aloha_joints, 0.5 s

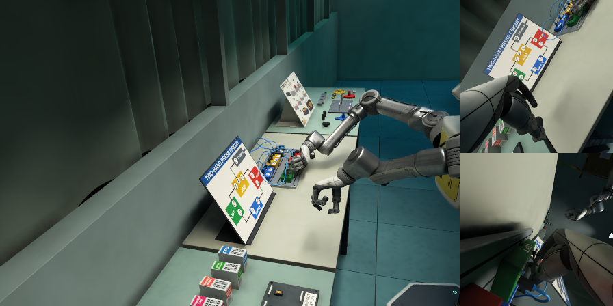R joints 70 77 -100 96 40 30 -39, 733 -300 60, 90 29 -31, -31 95 -2, 0, tips 18 40 123, 19 59 124, 7 49 68, -11 47 60. L joints 120 78 -124 133 56 -43 59, 598 238 153, 13 22 -97, -86 52 0, 12, tips 16 -31 122, 18 -71 124, 7 -47 80, -11 -44 71. Torso joints 628. Base. Camera 705 1417 899, 16 -90 -40, -99 -14 -8
[2.093, 1.354, -2.171, 2.316, 0.970, -0.748, 1.034, 0.11, 0.016, -0.031, 0.122, 0.018, -0.071, 0.124, 0.007, -0.047, 0.080, -0.011, -0.044, 0.071, 1.219, 1.341, -1.746, 1.680, 0.700, 0.519, -0.676, 0.00, 0.018, 0.040, 0.123, 0.019, 0.059, 0.124, 0.007, 0.049, 0.068, -0.011, 0.047, 0.060, 0.628, 0.000, 0.000, 0.000]

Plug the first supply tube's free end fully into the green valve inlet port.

[2.095, 1.350, -2.170, 2.311, 0.976, -0.747, 1.030, 0.12, 0.017, -0.031, 0.122, 0.018, -0.070, 0.124, 0.007, -0.047, 0.079, -0.011, -0.044, 0.071, 1.214, 1.335, -1.753, 1.664, 0.699, 0.540, -0.663, 0.00, 0.018, 0.039, 0.123, 0.019, 0.060, 0.124, 0.007, 0.049, 0.068, -0.011, 0.047, 0.060, 0.627, 0.000, 0.000, 0.000]
